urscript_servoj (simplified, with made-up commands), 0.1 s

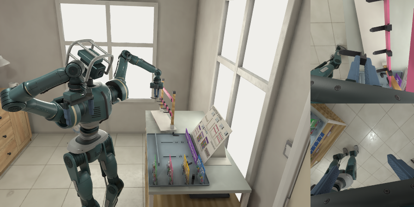R joints 166 57 -128 97 -50 115 -145, 333 -338 509, 1 0 -100, 0 -100 0, 110. L joints 30 140 -73 99 133 -60 -115, 124 646 259, 1 0 -100, 93 36 1, 12. Torso joints 490. Base. Camera 1034 -897 933, -47 79 -38, 85 52 3
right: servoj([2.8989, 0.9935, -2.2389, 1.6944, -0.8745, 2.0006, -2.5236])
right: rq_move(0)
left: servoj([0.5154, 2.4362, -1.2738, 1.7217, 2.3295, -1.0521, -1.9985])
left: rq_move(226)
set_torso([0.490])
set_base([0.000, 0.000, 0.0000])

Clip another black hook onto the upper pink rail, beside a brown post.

right: servoj([2.8986, 0.9921, -2.2386, 1.6928, -0.8744, 2.0010, -2.5243])
left: servoj([0.5474, 2.4066, -1.2724, 1.5225, 2.3424, -1.1951, -1.9782])
left: rq_move(255)
